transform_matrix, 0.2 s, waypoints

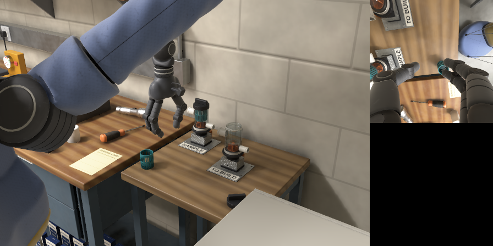R 590 -380 156, 0 -1 -100, -78 63 -1, 55, tips 0 -40 177, 15 38 178, -15 38 178. Camera -562 -653 726, 89 16 -43, 17 -98 -2
matrix: -0.631 -0.776 0.003 0.590 -0.776 0.631 -0.009 -0.380 0.005 -0.008 -1.000 0.156; gripper: 0.055; thumb: 0.000 -0.040 0.177; index: 0.015 0.038 0.178; middle: -0.015 0.038 0.178

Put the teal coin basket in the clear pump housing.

matrix: -0.630 -0.777 0.005 0.585 -0.777 0.630 0.003 -0.332 -0.006 -0.003 -1.000 0.126; gripper: 0.056; index: 0.015 0.039 0.178
